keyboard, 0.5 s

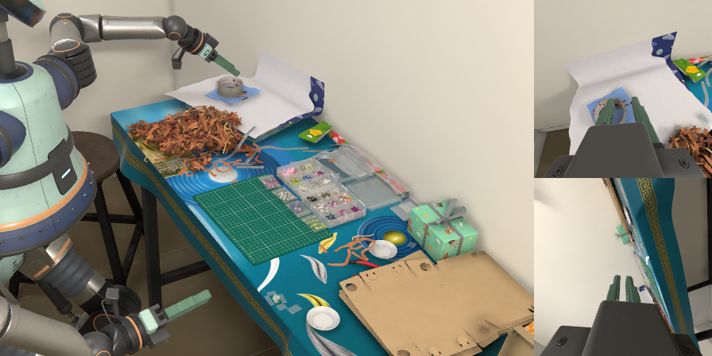R -85 976 1037, 79 -1 62, -30 87 40, 9. L -64 926 1943, 68 66 32, 42 1 -91, 32. Camera 1808, 2 56 83, 100 -4 0

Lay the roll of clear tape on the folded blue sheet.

L> a32 r65 s15
